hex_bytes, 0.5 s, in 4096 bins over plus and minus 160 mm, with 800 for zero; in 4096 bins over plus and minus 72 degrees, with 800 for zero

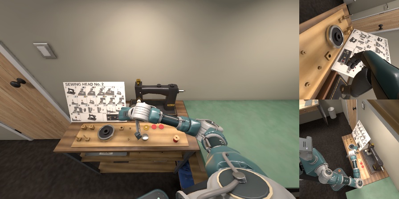R -133 520 377, 3 83 56, -100 3 1, 53, tips 15 13 125, 23 81 125, 6 81 125, -10 40 66, -21 39 60. Base. Head -21 44. Camera 653, 0 69 72, 100 0 0

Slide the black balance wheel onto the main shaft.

978C5581C7C2A2775771D800800800800800800800800800800800800800800800800800800800800
